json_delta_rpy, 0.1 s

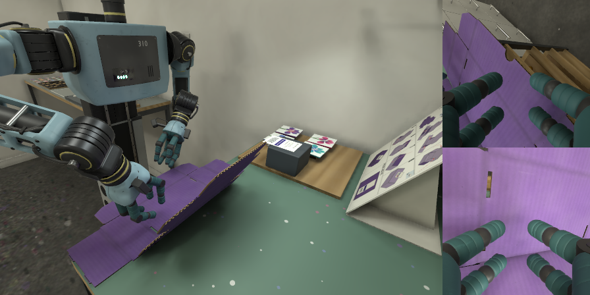R 429 -194 59, -5 45 -89, -19 87 45, 19, tips 18 -17 131, 19 18 131, -19 18 131, -19 -17 131. L 278 -37 49, 22 -68 -70, -43 57 -70, 23, tips 19 20 131, 19 -20 131, -19 -20 131, -19 20 131. Base. Camera 803 -405 416, -55 70 -45, 77 63 3

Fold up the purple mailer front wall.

{"right": {"position": {"x": 1.4, "y": 7.4, "z": -5.7}, "rotation": {"roll": 0.3, "pitch": 0.2, "yaw": -1.3}, "grip": 0.18}, "left": {"position": {"x": -3.9, "y": -6.9, "z": -10.7}, "rotation": {"roll": 1.4, "pitch": -1.1, "yaw": 0.4}}}
